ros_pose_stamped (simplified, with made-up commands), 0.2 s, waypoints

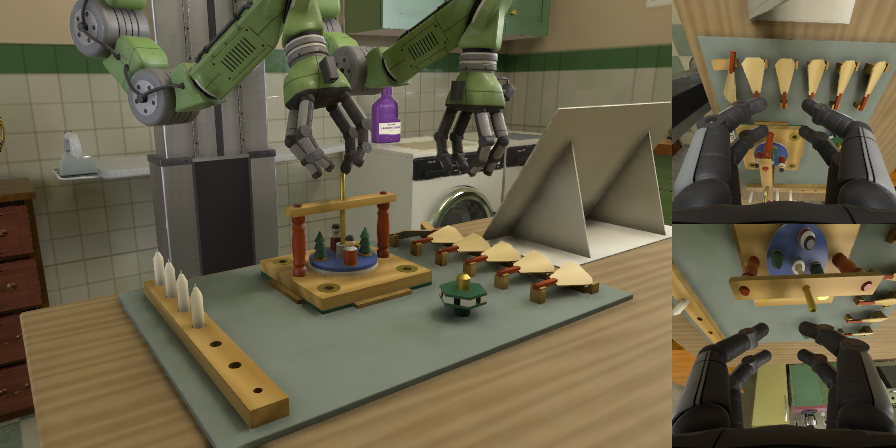R 476 -32 200, 40 4 -92, 0 100 4, 33, tips 18 -24 146, 18 24 146, -18 24 146, -18 -24 146. L 477 227 173, 0 -7 -100, 100 0 0, 38, tips 18 27 147, 18 -27 147, -18 -27 147, -18 27 147. Base. Camera 1112 -437 309, -82 52 -25, 54 84 -1
right_pose: {position: {x: 0.4759, y: -0.0318, z: 0.1999}, orientation: {x: 0.001, y: 0.979, z: 0.019, w: 0.202}}
right_gripper: {position: 0.0326}
right_thumb: {thumb_x: 0.0180, thumb_y: -0.0242, thumb_z: 0.1463}
right_index: {index_x: 0.0184, index_y: 0.0244, index_z: 0.1464}
right_middle: {middle_x: -0.0184, middle_y: 0.0239, middle_z: 0.1464}
right_ring: {ring_x: -0.0184, ring_y: -0.0239, ring_z: 0.1462}
left_pose: {position: {x: 0.4773, y: 0.2274, z: 0.1729}, orientation: {x: 0.706, y: 0.708, z: -0.025, w: 0.024}}
left_gripper: {position: 0.0377}
left_thumb: {thumb_x: 0.0184, thumb_y: 0.0270, thumb_z: 0.1468}
left_index: {index_x: 0.0184, index_y: -0.0267, index_z: 0.1467}
left_middle: {middle_x: -0.0184, middle_y: -0.0267, middle_z: 0.1467}
left_ring: {ring_x: -0.0184, ring_y: 0.0267, ring_z: 0.1467}
base: {forward: 0.0000, left: 0.0000, turn_left: 0.000}

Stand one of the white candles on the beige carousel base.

right_pose: {position: {x: 0.4988, y: -0.0702, z: 0.1799}, orientation: {x: 0.006, y: 0.976, z: 0.016, w: 0.215}}
right_gripper: {position: 0.0328}
right_thumb: {thumb_x: 0.0180, thumb_y: -0.0237, thumb_z: 0.1463}
right_index: {index_x: 0.0184, index_y: 0.0247, index_z: 0.1467}
right_middle: {middle_x: -0.0184, middle_y: 0.0236, middle_z: 0.1463}
right_ring: {ring_x: -0.0184, ring_y: -0.0238, ring_z: 0.1461}
left_pose: {position: {x: 0.4775, y: 0.2270, z: 0.1728}, orientation: {x: 0.706, y: 0.708, z: -0.025, w: 0.024}}
left_gripper: {position: 0.0380}
left_thumb: {thumb_x: 0.0184, thumb_y: 0.0272, thumb_z: 0.1471}
left_index: {index_x: 0.0184, index_y: -0.0270, index_z: 0.1468}
left_middle: {middle_x: -0.0184, middle_y: -0.0270, middle_z: 0.1468}
left_ring: {ring_x: -0.0184, ring_y: 0.0270, ring_z: 0.1468}
base: {forward: -0.0003, left: -0.0005, turn_left: 0.000}
